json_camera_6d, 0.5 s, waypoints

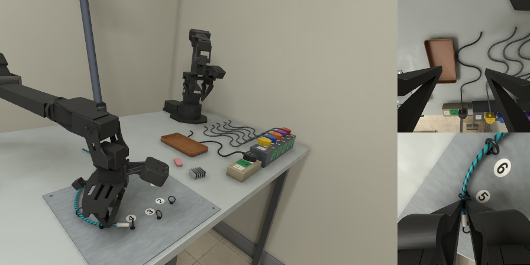R -179 180 458, -9 93 36, -9 -37 93, 4. L -8 -137 927, -14 93 33, 73 -13 67, 66. Camera 368, 13 -93 -34
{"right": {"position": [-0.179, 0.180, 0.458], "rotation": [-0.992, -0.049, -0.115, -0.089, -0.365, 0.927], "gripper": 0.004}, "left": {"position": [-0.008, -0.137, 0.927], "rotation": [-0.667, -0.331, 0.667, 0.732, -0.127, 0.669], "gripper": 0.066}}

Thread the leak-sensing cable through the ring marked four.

{"right": {"position": [-0.179, 0.178, 0.457], "rotation": [-0.986, -0.016, -0.166, -0.148, -0.375, 0.915], "gripper": 0.000}, "left": {"position": [-0.008, -0.136, 0.927], "rotation": [-0.667, -0.331, 0.667, 0.732, -0.127, 0.669], "gripper": 0.066}}
